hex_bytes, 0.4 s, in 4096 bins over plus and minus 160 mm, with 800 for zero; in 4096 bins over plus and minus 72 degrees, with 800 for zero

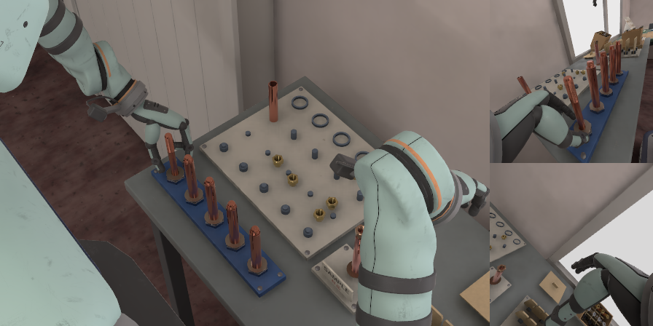R 190 730 489, 0 100 0, 80 0 60, 81, tips 13 -10 103, 18 89 104, 3 90 105. L -158 973 789, 11 86 -49, -99 5 -12, 18, tips 15 -16 105, 13 -57 106, 5 -37 57. Base. Camera 998, -3 78 63, 100 4 0

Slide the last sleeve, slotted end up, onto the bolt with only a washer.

8008008008008008000008008008008008008008008008007EC75E4148457A475BB0B7E58047F38017A17F380180183E800800800
